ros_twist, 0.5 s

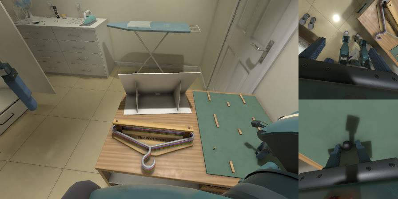R 165 -628 26, -1 -1 -100, 49 -87 0, 38. L 380 165 445, 0 0 -100, 0 -100 0, 110. Base. Head -24 43. Camera 105 -34 639, 67 -30 -68, -41 -91 0

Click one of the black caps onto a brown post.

right_twist: {linear: {x: 0.001, y: 0.001, z: 0.000}, angular: {x: 0.00, y: 0.00, z: 0.00}}
right_gripper: {position: 0.000}
left_twist: {linear: {x: 0.000, y: 0.000, z: 0.000}, angular: {x: 0.00, y: 0.00, z: 0.00}}
left_gripper: {position: 0.110}
cmd_vel: {linear: {x: 0.000, y: 0.000}, angular: {z: 0.000}}
head: {pan: 0.00, tilt: 0.00}
